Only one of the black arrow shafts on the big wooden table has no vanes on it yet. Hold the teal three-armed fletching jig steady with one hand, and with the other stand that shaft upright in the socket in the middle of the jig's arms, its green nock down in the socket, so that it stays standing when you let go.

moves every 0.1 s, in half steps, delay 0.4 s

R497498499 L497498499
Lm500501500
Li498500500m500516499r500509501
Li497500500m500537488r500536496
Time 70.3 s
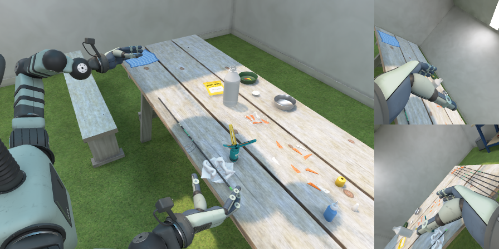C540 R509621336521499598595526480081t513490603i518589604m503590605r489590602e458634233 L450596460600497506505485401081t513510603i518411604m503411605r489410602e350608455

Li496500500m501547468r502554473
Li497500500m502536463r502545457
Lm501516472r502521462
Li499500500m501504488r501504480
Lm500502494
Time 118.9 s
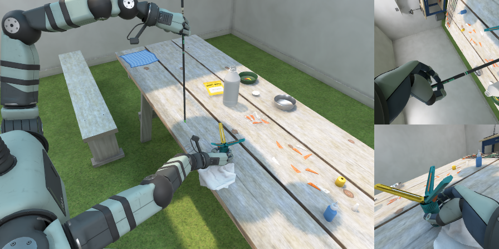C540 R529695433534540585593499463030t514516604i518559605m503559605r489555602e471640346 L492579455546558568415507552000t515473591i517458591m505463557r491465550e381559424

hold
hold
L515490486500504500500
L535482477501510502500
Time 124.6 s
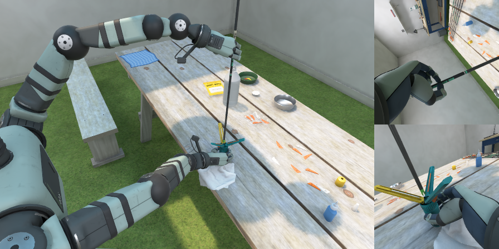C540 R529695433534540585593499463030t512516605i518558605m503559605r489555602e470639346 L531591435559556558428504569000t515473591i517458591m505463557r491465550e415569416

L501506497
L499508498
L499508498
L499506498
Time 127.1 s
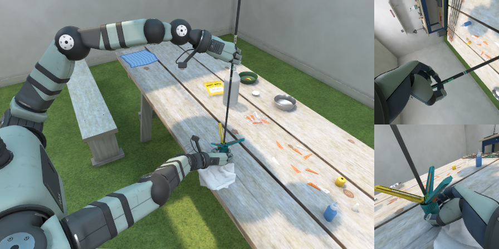C540 R529695433534540585593499463030t512516605i518558605m503559605r489555602e470639346 L531595435559556558428504570000t515474591i517458591m505463557r491465550e415570418

hold
hold
hold
hold
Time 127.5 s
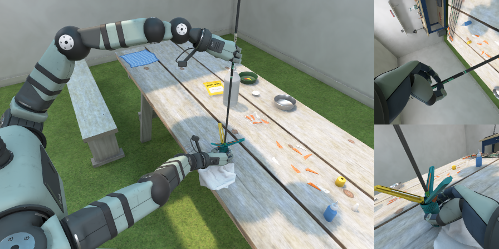C540 R529695433534540585593499463030t512516605i518558605m503559605r489555602e470639346 L531594435559556558428504569000t515474591i517458591m505463557r491465550e415570417

hold
L497494499
L497488499
Rt499513498m500497500r501497499
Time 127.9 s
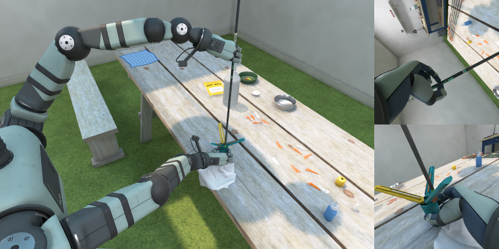C540 R529695433534540585593499463030t512516605i518558605m503559605r489555602e470639346 L532594435559556558428504570000t515474591i517458591m505463557r491465550e415570417

L498496496503500501500
L496500497505500502500
hold
L496498497504500500500
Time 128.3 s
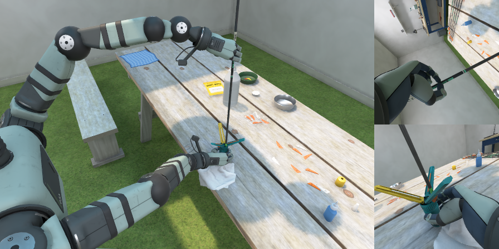C540 R529695433534540585593499463030t512516605i518558605m503559605r489555602e470639346 L531592435559556558428504570000t515474591i517458591m505463557r491465550e415570417

hold
L496500497503500501500
hold
hold
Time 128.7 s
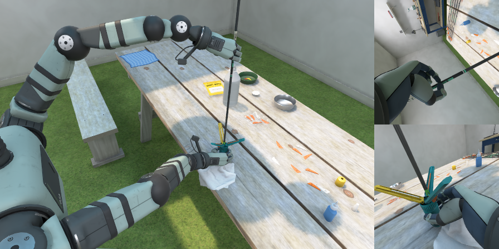C540 R529695433534540585593499463030t513516605i518558605m503559606r490555602e470639346 L531592435559555560428501570000t515474591i517458591m505463557r491465550e415569416

hold
hold
hold
hold
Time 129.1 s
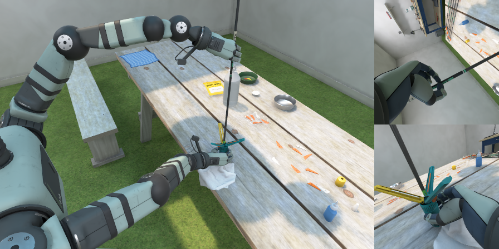C540 R529695433534540585593499463030t513516605i518558605m503559606r490555602e470639346 L531592435559554561428500570000t515474591i517458591m505463557r491465550e415569416

L502500499
hold
L502504499
L502504499
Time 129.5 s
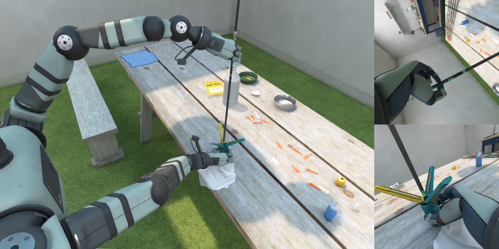C540 R529695433534540585593499463030t513516605i518558605m503559606r490555602e470639346 L531592435559554561428500570000t516474591i517458591m505463557r491465550e415569416

L501506497
L499506498
hold
L497502499
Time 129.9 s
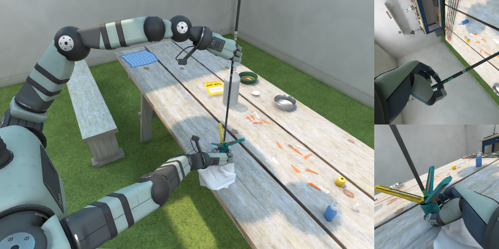C540 R529695433534540585593499463030t513516605i518558605m503559606r490555602e470639346 L532593435559554561428500570000t515474591i517458591m505463557r491465550e416570416

hold
hold
L498498496
hold
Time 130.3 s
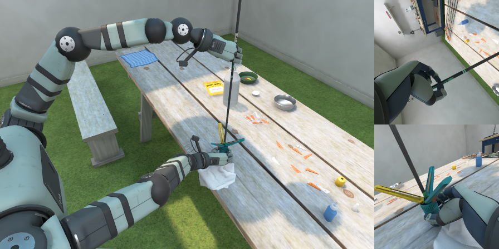C540 R529695433534540585593499463030t513516605i518558605m503559606r490555602e470639346 L532594435559554561428500570000t516474591i517458591m505463557r491465550e416570416

hold
hold
L497502499
hold
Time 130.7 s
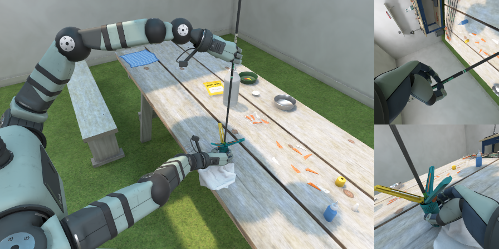C540 R529695433534540585593499463030t513516605i518558605m503559606r490555602e470639346 L532594435559554561428500570000t516474591i517458591m505463557r491465550e416570416

hold
L496500497
hold
hold
hold
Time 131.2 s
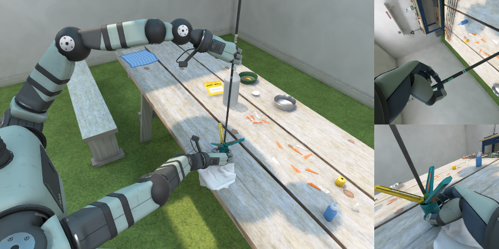C540 R529695433534540585593499463030t513516605i518558605m503559606r490555602e470639346 L532595435559554561428500570000t515474591i517458591m505463557r491465550e416570416

hold
L499502498
L499504498
L497504499
L497502499
hold
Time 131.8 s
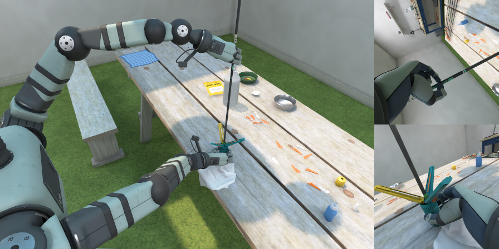C540 R529695433534540585593499463030t513516605i518558605m503559606r490555602e470639346 L532595435559554561428500570000t515474591i517458591m505463557r491465550e416570416

L498500496
hold
hold
hold
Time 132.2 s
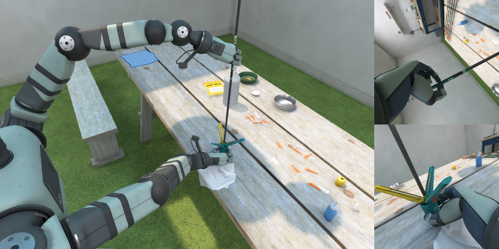C540 R529695433534540585593499463030t513516605i518558605m503559606r490555602e470639346 L531596435559554561428500570000t516474591i517458591m505463557r491465550e415570417

Rm500496498r500498499 L499508498
L499516498
L497518499
L497514499
L498508496
hold
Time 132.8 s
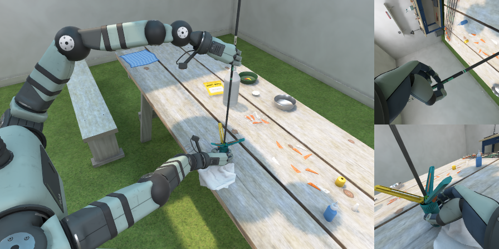C540 R529695433534540585593499463030t513516605i518558605m503559605r490555602e470639346 L532597435559554561428500570000t516474591i517458591m505463557r491465550e416570417

hold
hold
L497504499
L497510499
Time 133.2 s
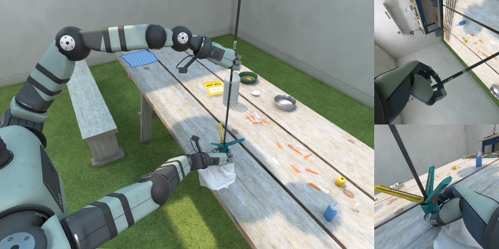C540 R529695433534540585593499463030t513516605i518558605m503559605r490555602e470639346 L531600435559554561428500570000t515474591i517458591m505463557r491465550e415570417

Rr500499500 L499514498
L499512498
L499508498
hold
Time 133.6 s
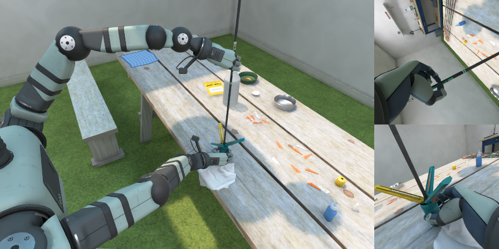C540 R529695433534540585593499463030t513516605i518558605m503559605r490555602e470639346 L531601435559554561428500570000t516474591i517458591m505463557r491465550e415570418

hold
hold
hold
Lt500498500i500502499
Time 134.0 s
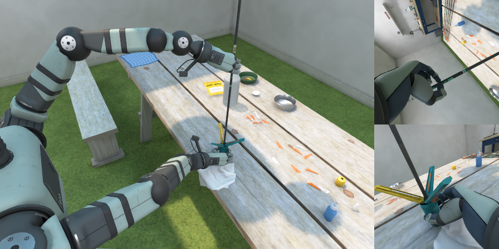C540 R529695433534540585593499463030t513516605i518558605m503559605r490556602e470639346 L531603435559554561428500570000t515474591i517458591m505463557r491465550e415571418

L498498496t501500500i500501500
Lt500501500i500499500
hold
Lt500502500i500498500
Lt500503500i500495501m500500501r500500501
Lt499505500i499489500m500500503r500501503
Lt498507500i498487500m500500504r500501504
Lt498509500i497487499m500500504
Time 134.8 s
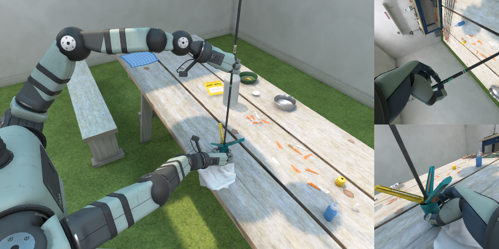C540 R529695433534540585593499463030t513516605i518558605m503559605r490556602e470639346 L531603435559554561428500570002t516475591i517458591m505463557r491465550e415571418

Lt497510501i497488500r500500502
Lt499510502i498489500m500500502
Lt499507502i499492500r500500501
Lt500503501
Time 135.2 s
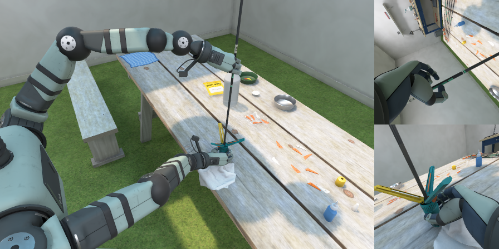C540 R529695433534540585593499463030t513516605i518558605m503559605r490556602e470639346 L531603435559554561428500570014t514481591i516446592m505463560r491466553e415571418

Lt500500499
Lt500498498
Lt500498498
Lt500498499
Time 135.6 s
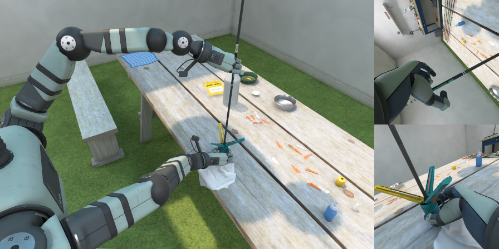C540 R529695433534540585593499463030t513516605i518558605m503559605r490556602e470639346 L531603435559554561428500570031t513492592i513434592m505463562r491466555e415571418

hold
hold
hold
L492498493
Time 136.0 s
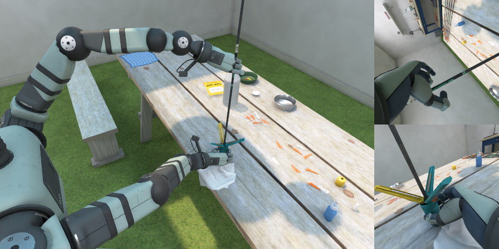C540 R529695433534540585593499463030t513516605i518558605m503559605r490556602e470639346 L531603435559554561428500570029t513489591i513433591m505463562r491466555e415571418

L480498481
L469500468
L461504459e472478502
Rt498513497m501497499 L453508452
L444514442
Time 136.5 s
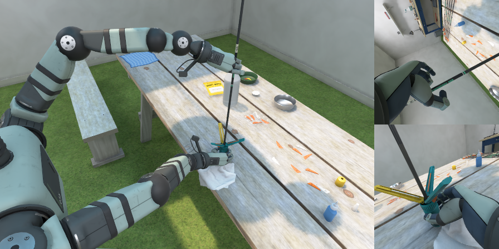C540 R529695433534540585593500463030t513516605i518558605m503559605r490556602e470639346 L530603434559554561428500570029t513489591i513433591m505463562r491466555e413569418

L442516439
L445516440
L454512451
L466510465
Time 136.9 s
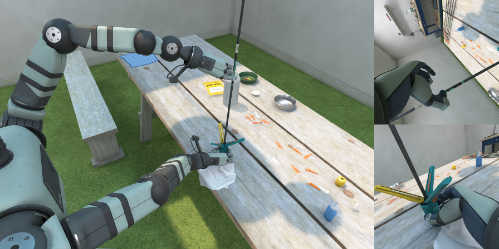C540 R529695433534540585593499463030t513516605i518558605m504559605r490556602e470639346 L521604425559553561428500570029t513489591i513433591m505463562r491466555e405562417

L481506478
hold
hold
hold
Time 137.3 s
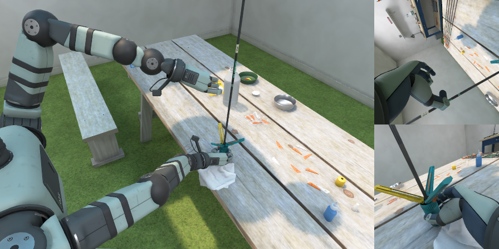C540 R529695433534540585593500463030t513516605i518558606m504559605r490556602e470640346 L510607414559553561428500570029t513489591i513433591m505463562r491466555e398557414

hold
hold
hold
hold
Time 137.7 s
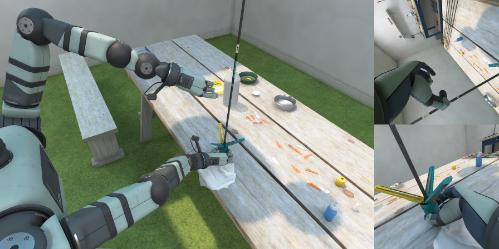C540 R529695433534540585593500463030t513516604i518558606m504559605r490556602e470640346 L509608412559553561428500570029t513489591i513433591m505463562r491466555e398557414

R511498495
R521498492
R524498491
R524498491
R523498492
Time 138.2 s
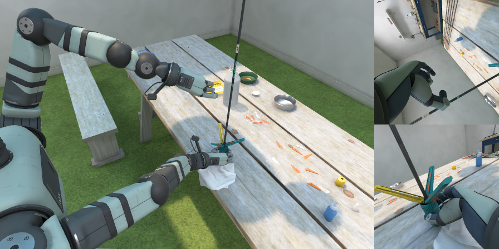C540 R530695433534540585593500463030t513516604i518558606m504559605r490556602e470640346 L509608412559554561428500570029t513489591i513433591m505463562r491466555e398557414

R517498494
R511498495
R502500495
hold
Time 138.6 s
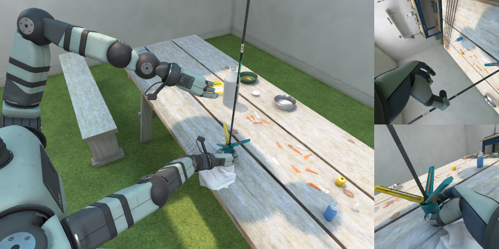C540 R535695432534540585593500463030t512516604i518558606m504559605r490556602e469642346 L509608412559554561428500570029t513489591i513433591m505463562r491466555e398557414

hold
R498498496t499510498i500495499m500498500
R498496496t500503500i500498500m500499500r500499500
R498494496t500499500i500501500m500501500r500501500
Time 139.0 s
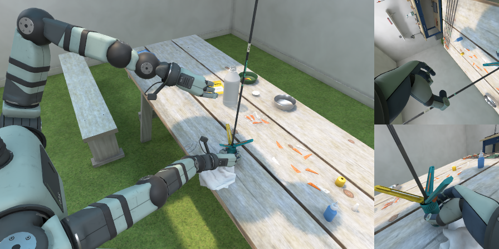C540 R537695432534540585593500463030t512516604i518558606m504559605r490556602e468642346 L509608412559554561428500570029t513489591i513433591m505463562r491466555e398557414

hold
R498496496500500500500i500501500m500501500r500501500
R496494495t500499500i500501500m500501500r500502500
R491488482t500497500i500503500m500503500r500504500
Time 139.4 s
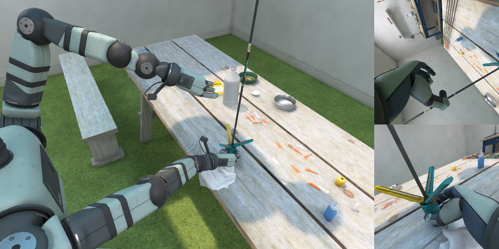C540 R537695432534540585593500463032t513515605i518559606m504560605r490556602e468642346 L509608412559554561428500570029t513489591i513433591m505463562r491466555e398557414

R486482465t500494500i500508500m500507500r500509500
R481476451t500492500i500511500m500510500r500513500
R475470443t500491500i500512500m499512500r500514500
R470464432t500492500i500510500m499510500r500512500
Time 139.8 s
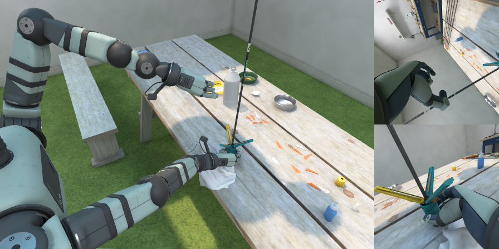C540 R536694430534541585593500463035t512513605i518561606m504561605r490558602e471639345 L509608412559554561428500570029t513489591i513433591m505463562r491466555e398557414

R467462425t500496500
R469464426
R473468433
R478476449
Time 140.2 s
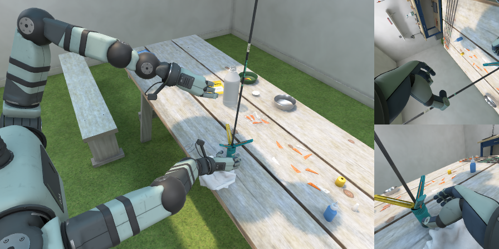C540 R532688418534540585593500463058t512504605i518574606m503574605r490574602e483627332 L509608412559554561428500570029t513489591i513433591m505463562r491466555e398557414

R485484467
R490492485
hold
hold
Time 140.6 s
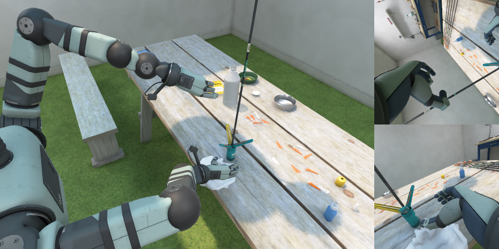C540 R526681404534540585593500463062t512502605i518577606m503577605r490577602e489618320 L509608412559554561428500570029t513489591i513433591m505463562r491466555e398557414

hold
hold
hold
R498500501
R499500503
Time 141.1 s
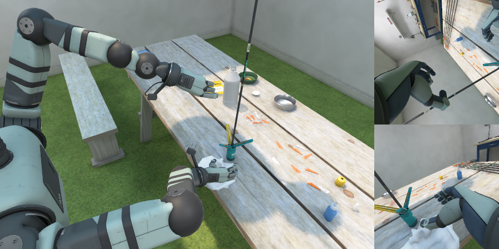C540 R525680402534541585593500463062t512502605i518577606m503577605r490577602e489617318 L509608412559554561428500570029t513489591i513433591m505463562r491466555e398557414

hold
hold
hold
hold
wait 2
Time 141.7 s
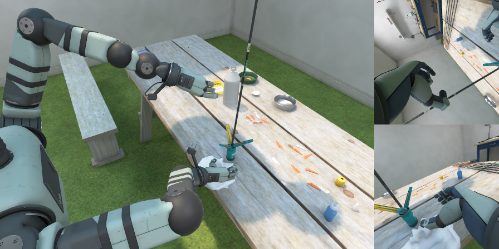C540 R525681402534541585593500463062t512502605i518577606m503577605r490577602e489617318 L509608412559554561428500570029t513489591i513433591m505463562r491466555e398557414

hold
hold
hold
hold
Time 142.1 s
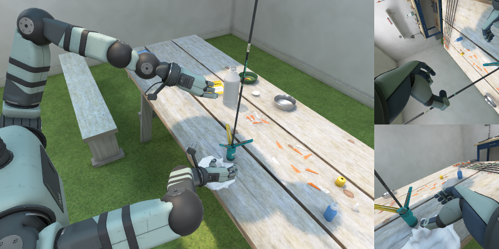C540 R525681402534541585593500463062t512502605i518577606m503577605r490577602e489617318 L509608412559554561428500570029t513489591i513433591m505463562r491466555e398557414

hold
hold
hold
hold
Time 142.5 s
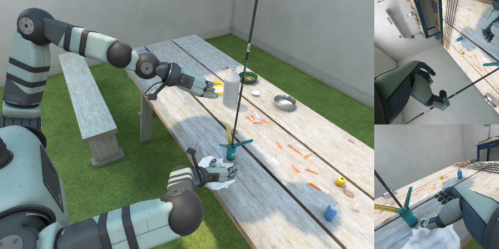C540 R525681402534541585593500463062t512502605i518577606m503577605r490577602e489617318 L509608412559554561428500570029t513489591i513433591m505463562r491466555e398557414

done
